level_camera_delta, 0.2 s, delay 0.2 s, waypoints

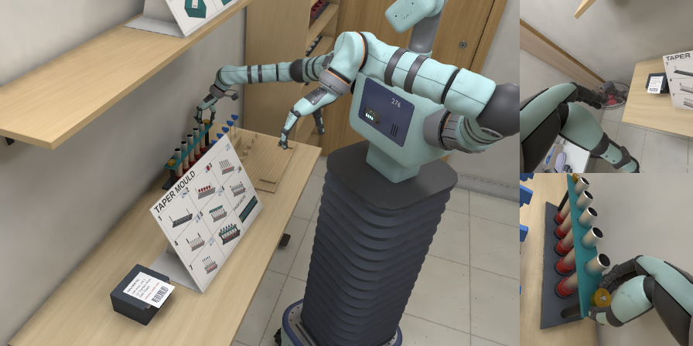R -171 941 1543, 0 100 0, -89 0 -45, 25, tips 13 19 104, 20 56 105, 5 57 105. L 116 515 801, 0 100 0, 86 0 51, 81, tips 13 10 103, 18 -89 104, 3 -90 105. Base. Camera 1067, 3 61 79, 100 -5 0

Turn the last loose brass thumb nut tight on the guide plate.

R500499500500502500480t504538482i497482493m499483491 L500500500500500500500 B500500500
